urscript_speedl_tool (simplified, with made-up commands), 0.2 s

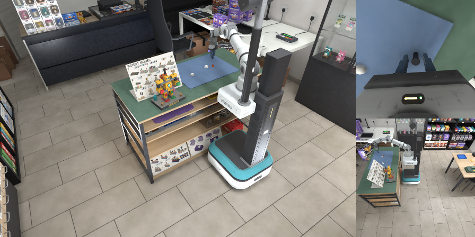R 308 1080 2216, 0 100 0, 58 0 81, 39. Base. Camera 1120, -3 65 76, 100 4 0

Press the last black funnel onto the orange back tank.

speedl(in_tool([-0.001, -0.002, 0.001, 0.00, 0.00, 0.00]), a=5)
rq_move(254)
set_base([0.000, 0.000, 0.00])
